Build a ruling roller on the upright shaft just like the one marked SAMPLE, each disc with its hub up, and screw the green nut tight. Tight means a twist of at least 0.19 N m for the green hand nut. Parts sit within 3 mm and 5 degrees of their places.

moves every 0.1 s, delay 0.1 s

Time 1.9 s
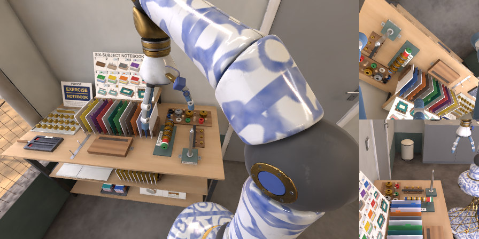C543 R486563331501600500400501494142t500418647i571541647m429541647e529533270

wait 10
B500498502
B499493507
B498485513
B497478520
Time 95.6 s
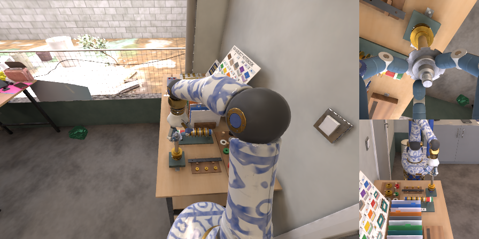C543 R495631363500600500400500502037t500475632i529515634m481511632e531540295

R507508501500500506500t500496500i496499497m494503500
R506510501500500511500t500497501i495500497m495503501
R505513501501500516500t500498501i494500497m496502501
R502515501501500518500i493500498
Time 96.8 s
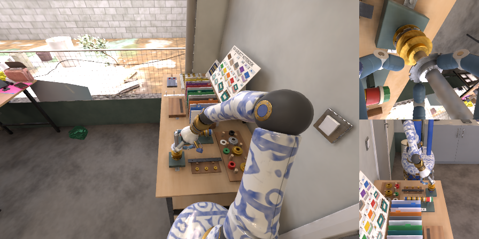C543 R496655363450586500414450501045t500470633i529517633m475515633e549546304

R501513502i489498497
Ri489497497
hold
Ri489497497
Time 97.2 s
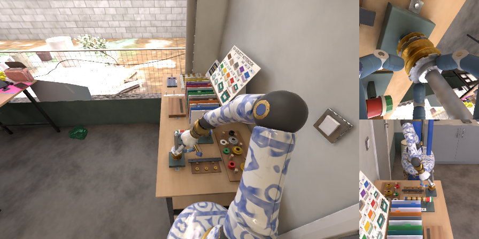C543 R496659362450586500414450501045t500470633i528517633m475515633e551549308

hold
R504499500
R509496496i489496496
R520487497
R532480499500501499500
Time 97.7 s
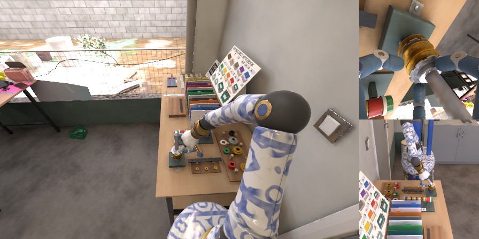C543 R498659361450586501414450501043t500470633i525516633m475515633e551548306

R543481502499500497500i502500501
R549486504499499494500i507502503
R552495507500498491500i507502503
R553501508500498489500
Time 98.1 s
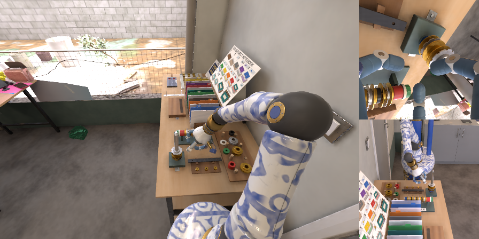C543 R514652362453588501412453501040t500470633i521514631m475515633e553544299

R554505509499498489500i502501500
R554505509499498488500
R554506509500498488500i501500500
R553505509500499488500
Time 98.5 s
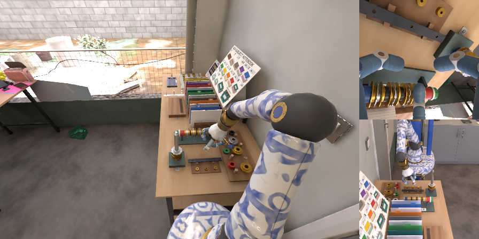C543 R536653365467594499406467499043t500470633i525515632m475515633e556546300

R554506509500499488500
R554506509501498487500
R554506509501498487500
R553507509501498488500
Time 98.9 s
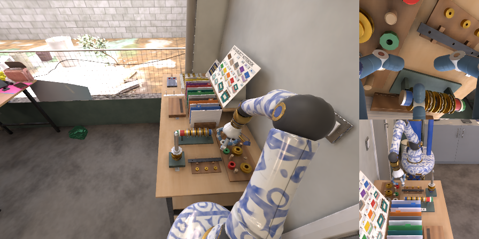C543 R559655369483598499402483497043t500470633i526515632m475515633e559548303

R548517508500499489500
R540527507500499490500
R524530504
R511525502501500497500
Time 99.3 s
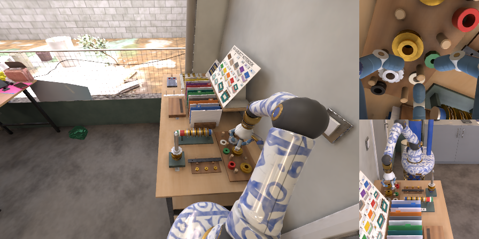C543 R579662373497600499400497495043t500470633i526515632m475515633e563554308

R503515500501500498500
hold
hold
R500500500
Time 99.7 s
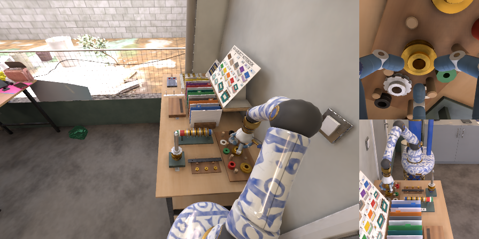C543 R582669373500600500400500494043t500470633i526515632m475515633e565557311

R500501501
R500507501
R500512500
R500515500
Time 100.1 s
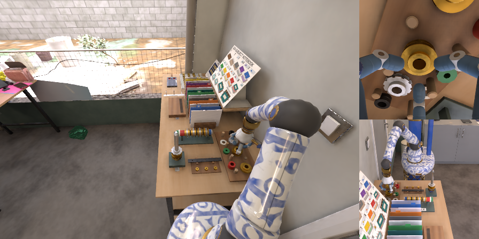C543 R582670374500600500400500494043t500470633i526515632m475515633e565557311

R500513500
R500508500
hold
Rm499501500
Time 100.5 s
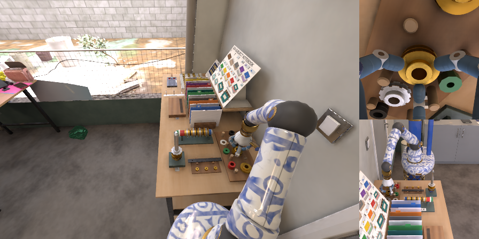C543 R582675373500600500400500494043t500470632i526515632m475515632e566559313

hold
Rt500503500i498499500m502499500
Rt500509500i493496500m507496500
Rt500502500i498499500m501499500
Rt500504498i494496497m506496497
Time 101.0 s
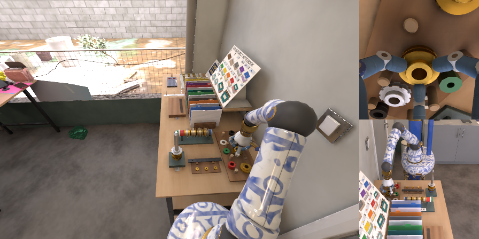C543 R582675373500600500400500494034t500476632i522513632m478513632e566559313

Rt500507496i490495494m510494494
Rt500509496i489494493m512493493
Ri490494495
R500500500
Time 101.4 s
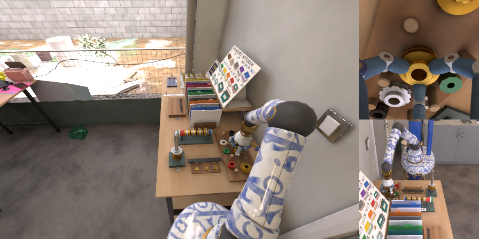C543 R582675373500600500400500494030t500477631i519511630m480512631e566559313

Rt500508496
hold
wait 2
R500499500
R500493500
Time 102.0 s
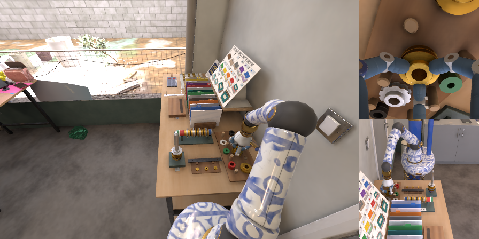C543 R582675373500600500400500494030t500477631i520511631m480512631e566559313

R500483500
R499469500
R496458499
R490452498
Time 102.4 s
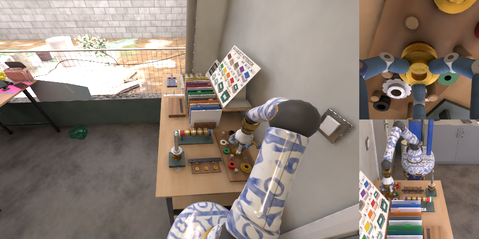C543 R582668373500600500400500494030t500477632i520511631m480512631e565556310

R483450498500501500500
R475453497
R468458496499501501500
R462464495499501501500
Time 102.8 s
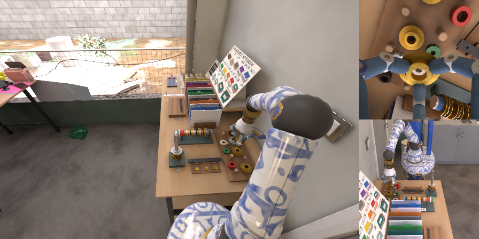C543 R575648372501600501400501495030t500477632i519511631m480512631e558547302

R457469495499502500500
R453475494
R450478494499501501500
R450480493499501501500
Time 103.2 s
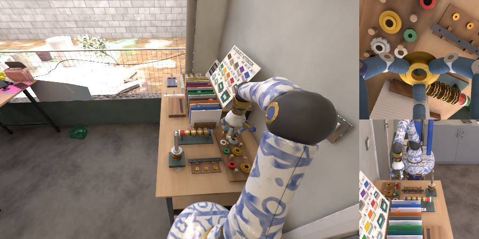C543 R558635370501600501400501497030t500477632i519511631m480512631e549541295

R451479493500502501500
R451479493
R450481494499501500500
R449484494499501500500
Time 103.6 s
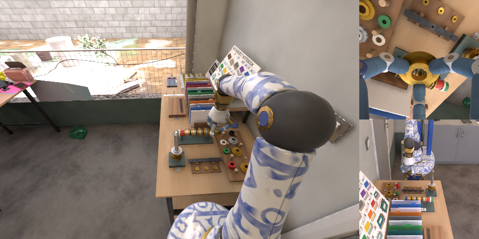C543 R538627367500600501400500500030t500477632i519511631m480512631e541538289

R449486494
R449489492500501501500
R448494492i491495495m510493495
R448499493499501501500
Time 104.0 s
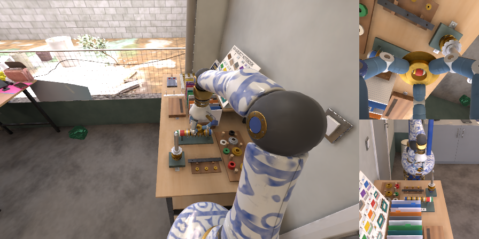C543 R516621364501600500400501501030t500477632i519511631m480512631e536537288

R452502494
R463503496
R474503496
R487502498
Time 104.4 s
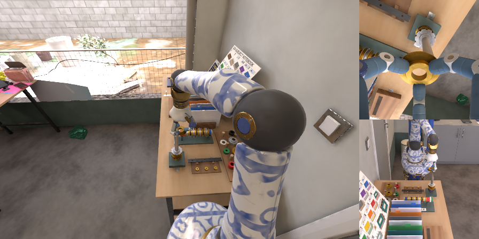C543 R497621361500600500400500502029t500477632i519511631m480512631e532538290

hold
R500500500
hold
hold
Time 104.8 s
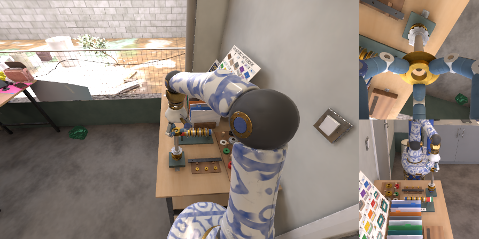C543 R494622361500600500400500502029t500477632i519511631m480512631e531538291

R500501500
R500504501
R500506501
R501506500
R501505499
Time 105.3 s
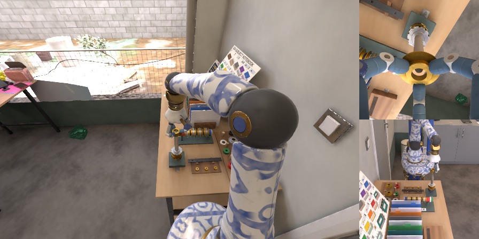C543 R494623361500600500400500502029t500477632i519511631m480512631e531539292

R500505500
R500506500
R500506500
R500505500
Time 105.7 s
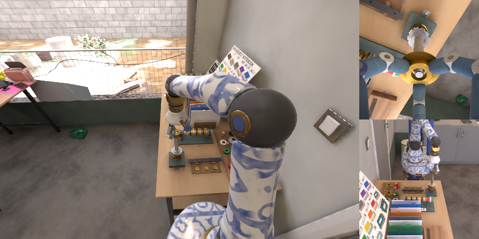C543 R494626361500600500400500502029t500477632i519511631m480512631e531539293

R500505500
R501505500
R501505501
R502504503
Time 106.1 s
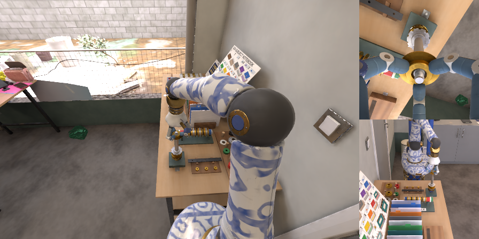C543 R494628361500600500400500502029t500477632i519511631m480512631e531539293

R503503504
hold
R502501503
hold
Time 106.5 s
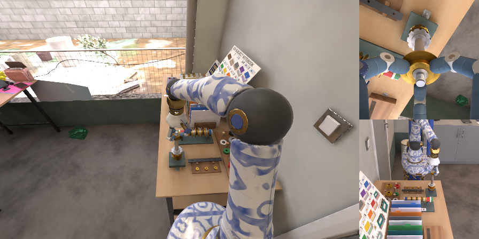C543 R494629362500600500400500502030t500478631i521512631m481512631e531540295

hold
R503501505t500505497i493497497m505495497
R504501507t500501500i498499500m501499500
R506503508t500499500i499500500m499500500
R506506507t500498500i499500499m498501500
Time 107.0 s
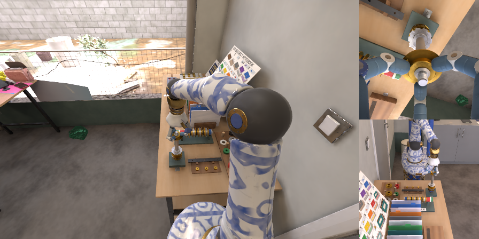C542 R495630363500600500400500502032t500478631i525513633m482512631e531540295

R506507504t500496500i497499498m497502500
R507507502t500496500i496498497m497502500
R507507501501500505500t500496500i496498497m496502500
R506508501501500511500i494497496
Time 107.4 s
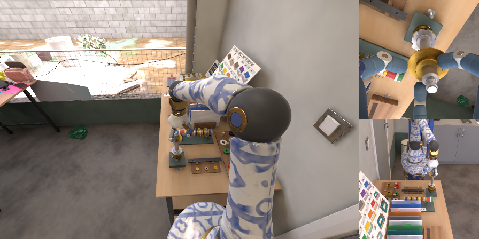C543 R497633363497600500400497502042t500474631i531516633m478514631e532540295

R504511501501500516500
R503515501500500518500i492497496
R502516502500501519500i491497497
R501517502501501519500i491497497
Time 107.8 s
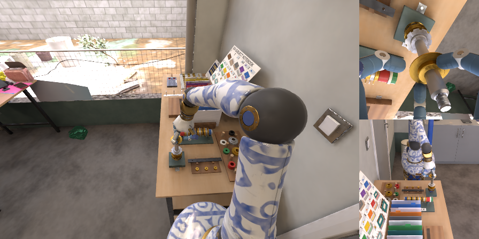C543 R497638363477597500403477501044t500472631i530515632m476515631e536540295

R501518503501501519500i490497497
R502520503501500518500i490497497
R502527503501500513500i489497497
R501534503501501507500i488496496
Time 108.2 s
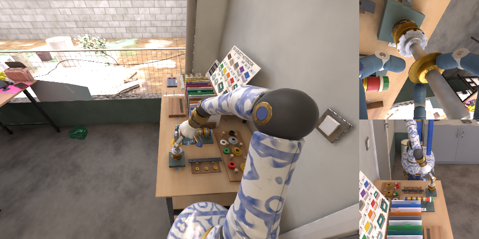C543 R496645363454589500411454501043t500472631i529515632m476515631e545542299

R500531503501501503500i488496496
R501522503i487496495
R502512503
Ri486495495
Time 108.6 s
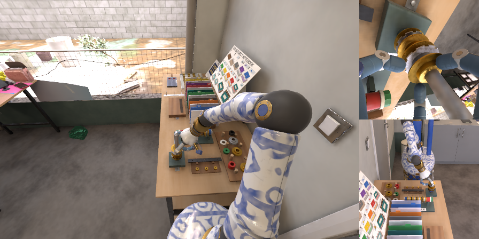C543 R496656363450587501413450501043t500472631i529516632m476515631e550547306

hold
hold
R505498500i485494494
R510495496
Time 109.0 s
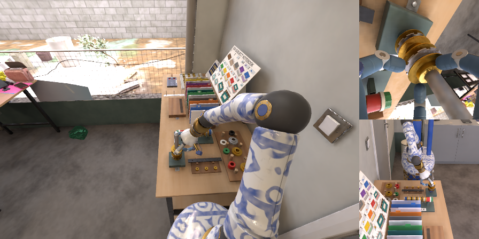C543 R496657362450587501413450501043t500472631i528516632m476515631e550548306

R523486498
R534478503
R543480510499500497500t500499501i503502502m499500501
R548486518499500494500t500498501i509504505
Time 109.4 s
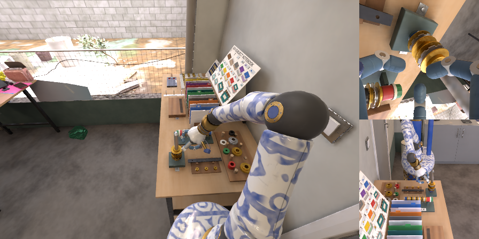C543 R507651362451587502413451502033t500472631i514510627m476515631e552545300

R549494526499501492500i510504505m498500501
R548500530499501491500i507503503
R548504531499501490500
R547505532499500490500
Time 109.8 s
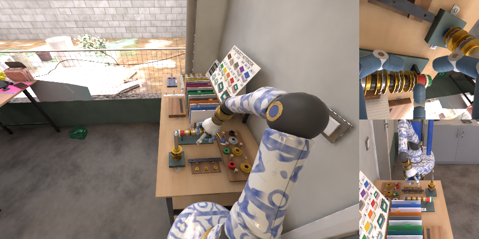C543 R527649373461592501408461503042t500470632i524514632m475515632e555547302

R547506532499501490500
R547507532499501490500
R547508532500501490500
R548508532500501490500
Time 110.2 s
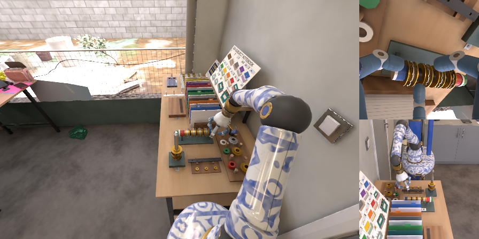C543 R547651386473596499404473504043t500470632i525515632m474515632e559555312

R548509531500501489500
R547509532500501489500
R546511532500501490500
R545514531499501490500
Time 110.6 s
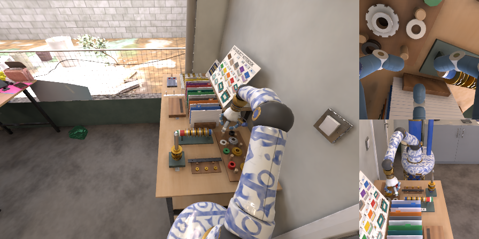C543 R567654399487599499401487506043t500470632i525515632m474515632e562566322

R540525527499501491500
R531535522500501493500
R518537513501500495500
R508530506
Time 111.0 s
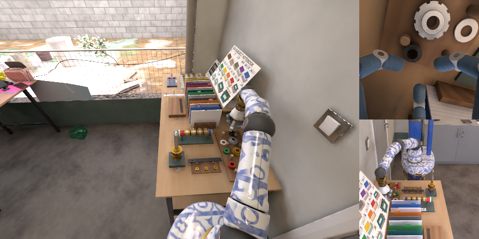C543 R582665409497600497400497507043t500470632i525515632m474515632e564586333

R502517502
hold
hold
R500500500
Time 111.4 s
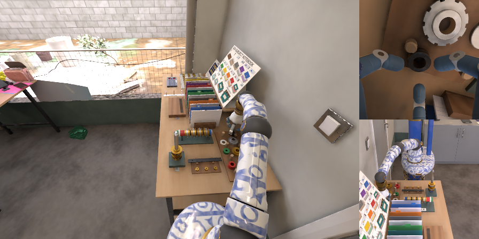C543 R583672410498600498400499507043t500470632i525515632m474515632e564591335

R500501500
R500506500
R500512500501501501500
R500515500
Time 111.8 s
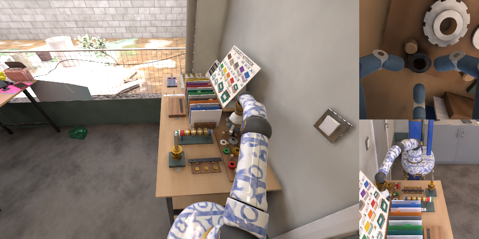C543 R583673410499600498400499507043t500470632i525515632m474515632e564591335

R500513500
R500508500
hold
hold
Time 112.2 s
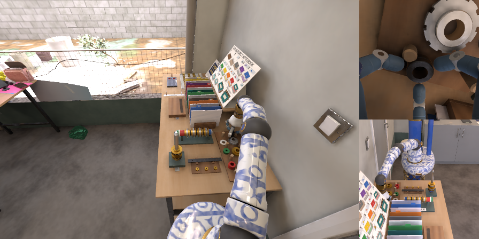C543 R583678410498600498400498507043t500470632i525515632m474515632e565593335

hold
Ri498499500m502499500
Rt500506500i493496500m507496500
Rt500510500i491495500m509495500
Rt500505500i496497500m504497500
Rt500498500i500499499m500500499
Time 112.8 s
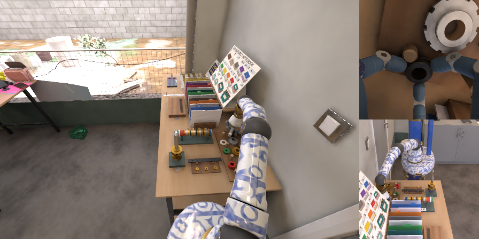C543 R583678410498600499400498507032t500475632i520512633m479512633e565593335

Rt500501498i495497496m505497496
Rt500506497i490494494m510494494
Rt500509496i487493493m512493493
Rt500508496
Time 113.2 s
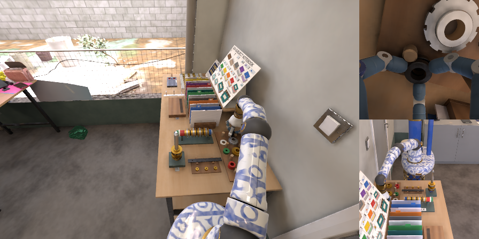C543 R583678410498600499400498507030t500475632i519511632m480511631e565593335

Ri489494493
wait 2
Ri489493493
hold
R500498500
R499492500
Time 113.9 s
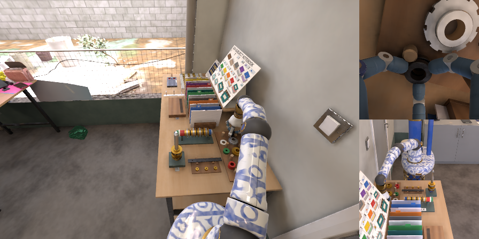C543 R583678410498600499400498507029t500476632i519511632m481511631e565593335

R498483501
R497469500
R496457499
R491450495500499500500
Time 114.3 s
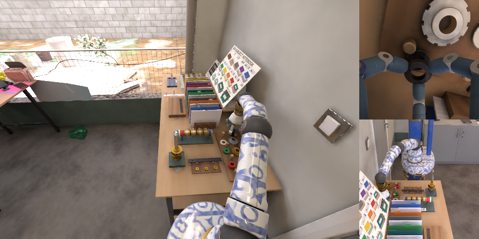C543 R583671410498600499400498508029t500476632i519511632m481511631e564590334

R486449492
R479452488
R472456485499499500500
R465462481
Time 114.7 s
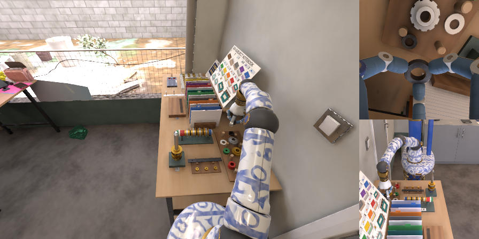C543 R577651407498600499400498507029t500476632i519511632m481511631e561576329

R460468479
R457475477500499500500
R455479476
R454481475499499500500
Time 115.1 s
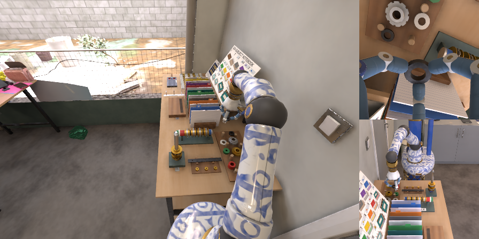C543 R562637399499600500400499506029t500476632i519511632m481511631e554560319

R454482475499499500500
R454483474
R453482474499499500500
R454482475
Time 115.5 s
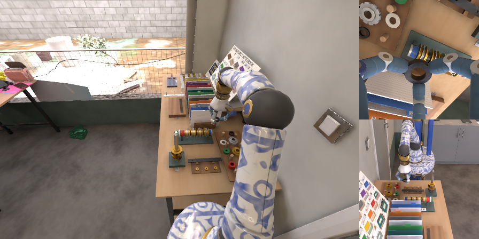C543 R543629388499600500400499504029t500476632i519511632m481511631e545549309

R454483476500499500500
R453485475
R453488474499499500500
R453492474499499500500t500508495i490492493m511495495
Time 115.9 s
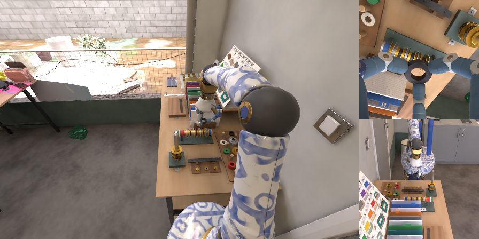C543 R524622378500600501400500503029t500476632i519511632m481511631e538542299

R453496475
R453499475
R456502476
R465504481
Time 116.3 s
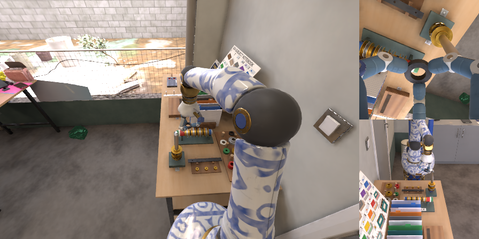C543 R505620367500600501400500503029t500475631i519510632m481511632e532539292

R476503487
R488502494
hold
R500500500
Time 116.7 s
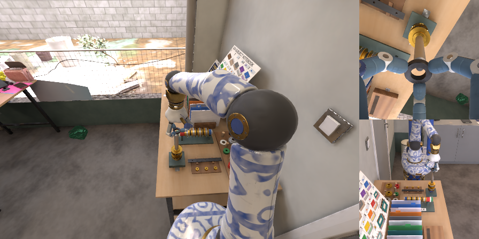C543 R494622361500600500400500502029t500476631i519510632m481511632e530538291

hold
R500500500i489493493m509493494
R500502500
R499504500
R499505500
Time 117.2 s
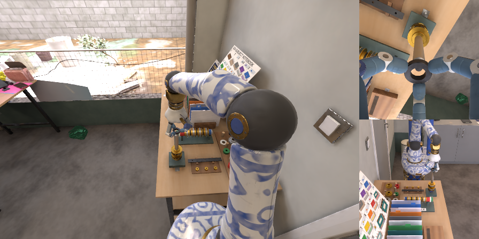C543 R494622361500600500400500502029t500475631i519510632m481511632e529538291

R499506500
R500506500
R500506500
R500506500
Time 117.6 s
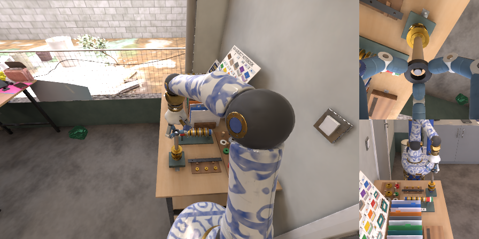C543 R493625361500600500400500502029t500475631i519511632m481511632e529539292

R500506500
R500505500
R500505500
R501506500
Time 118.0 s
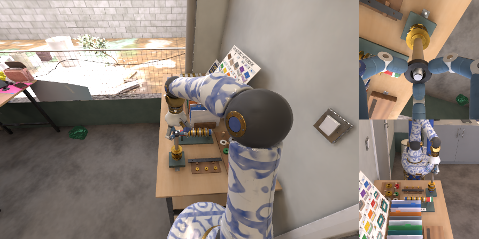C543 R493627361500600500400500502029t500475631i519511632m481511632e529539292

R502505502
R502504503
R502503504
hold
